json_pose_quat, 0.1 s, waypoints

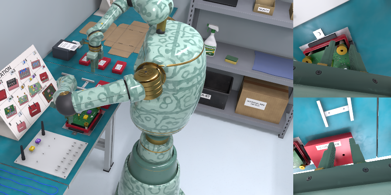R 413 -250 130, 0 -1 -100, -13 -99 1, 32. L 438 99 48, 0 0 -100, 74 -68 0, 32. Base. Camera -62 1337 1226, 8 -79 -61, -98 -18 10
{"right": {"position": [0.413, -0.250, 0.130], "rotation": [0.004, 0.998, -0.065, 0.002], "gripper": 0.032}, "left": {"position": [0.438, 0.099, 0.048], "rotation": [0.002, 0.916, 0.402, 0.001], "gripper": 0.032}, "base": [0.000, 0.000, 0.000]}

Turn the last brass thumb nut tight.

{"right": {"position": [0.414, -0.250, 0.131], "rotation": [0.005, 0.998, -0.067, 0.003]}, "left": {"position": [0.437, 0.099, 0.049], "rotation": [0.000, 0.710, 0.704, -0.001]}}
